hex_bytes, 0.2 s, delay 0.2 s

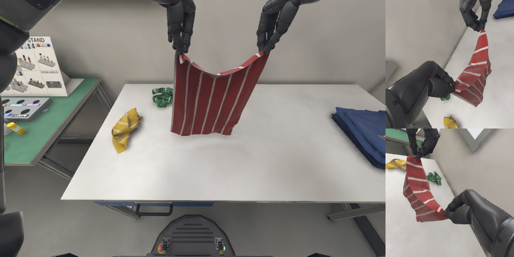R 194 145 398, 0 100 0, -58 0 82, 0, tips 17 44 124, 19 56 125, 5 51 126, -12 47 122, -28 49 109. L -26 144 396, 0 100 0, -57 0 -82, 0, tips 14 -37 125, 21 -50 126, 4 -48 126, -13 -47 122, -28 -49 109. Base. Head 0 47. Camera 1361, 0 77 64, 100 0 0

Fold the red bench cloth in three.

800800800800800800FFF800800800800800800800800800800800800800800800800800800800800800FFF800800800800800800800800800800800800800800800800800800800800
